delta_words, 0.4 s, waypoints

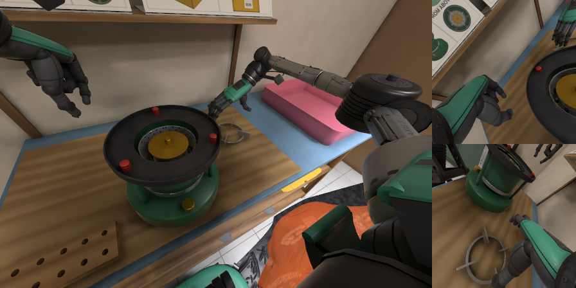R 88 343 503, -2 100 -1, -88 -2 -48, 96, tips 16 -37 106, 21 130 107, 4 130 108, -12 131 104, -31 125 83. L -255 176 268, 0 100 0, 14 0 -99, 17, tips 15 -25 124, 15 -69 126, 6 -43 74, -10 -40 66, -21 -39 60. Base. Head -29 37. Camera 453, 5 70 71, 100 -7 0

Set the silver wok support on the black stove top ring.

R right 5 down 62 away 4 tipaway 0t499500501i500500500m500499500r500500500l500500500 L down 1t500501500i500500500m500500500l500500500 B500500500
